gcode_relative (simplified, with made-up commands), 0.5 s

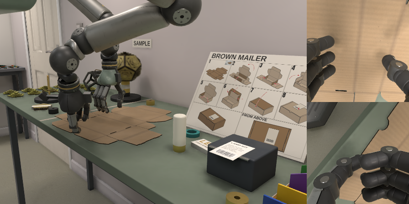R 247 -40 41, 26 22 -94, 71 62 34, 0, tips 0 0 145, 23 11 109, 0 11 109, -23 11 109. L 464 52 57, 0 0 -100, 100 0 0, 65, tips 0 43 145, 23 -39 146, 0 -39 146, -23 -39 146. Base. Camera -219 -758 322, 74 64 -23, 65 -76 0

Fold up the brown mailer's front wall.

T1 G91 G1 X-0.6 Y0.2 Z0.3
T2 G91 G1 X-0.1 Y-6.6 Z-40.1 A0.0 B0.0 C0.0 S64.4
